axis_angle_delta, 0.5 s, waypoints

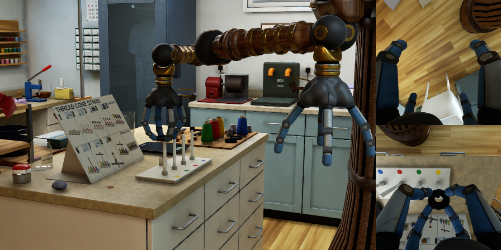R 664 265 1022, 0 0 -100, 84 54 0, 51, tips 0 -34 178, 35 0 178, 0 37 178, -36 0 178. L 150 747 1098, 0 0 -100, 0 -100 0, 195, tips 0 110 179, 110 0 179, 0 -110 179, -110 0 179. Base. Camera 248 2052 1376, 18 -97 -17, -98 -18 0

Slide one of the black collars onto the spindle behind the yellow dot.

right position: -0.2 -0.2 -6.5; gripper: 3.7; thumb: 0.0 1.2 -0.5; index: -1.6 0.1 -0.7; middle: 0.0 -1.8 -0.7; ring: 1.8 0.0 -0.7
left position: 0.0 0.0 0.0; rotation: 1.00 0.04 0.05 0.1
base: 0.0 0.0 0.0
